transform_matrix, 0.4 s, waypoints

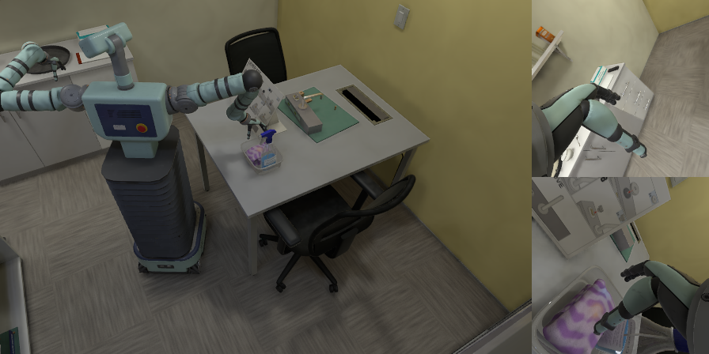R 180 -545 138, -20 -16 -97, 49 -87 4, 81, tips 13 -11 103, 18 90 104, 4 90 105. L 326 456 387, 0 0 -100, -100 0 0, 81, tips 13 10 103, 18 -89 104, 3 -89 105. Base. Camera -1259 -580 1440, 66 -1 -75, 1 -100 2
right matrix: 0.847 0.490 -0.203 0.180 0.465 -0.870 -0.162 -0.545 -0.256 0.042 -0.966 0.138; gripper: 0.081; thumb: 0.013 -0.011 0.103; index: 0.018 0.090 0.104; middle: 0.004 0.090 0.105
left matrix: -0.001 -1.000 0.005 0.326 -1.000 0.001 0.005 0.456 -0.005 -0.005 -1.000 0.387; gripper: 0.081; thumb: 0.013 0.010 0.103; index: 0.018 -0.089 0.104; middle: 0.003 -0.089 0.105
base: 0.000 0.000 0.000

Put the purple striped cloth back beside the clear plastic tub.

right matrix: 0.848 0.490 -0.204 0.195 0.465 -0.871 -0.161 -0.550 -0.256 0.042 -0.966 0.168; thumb: 0.013 -0.012 0.103
left matrix: -0.001 -1.000 0.005 0.326 -1.000 0.001 0.004 0.456 -0.004 -0.005 -1.000 0.388
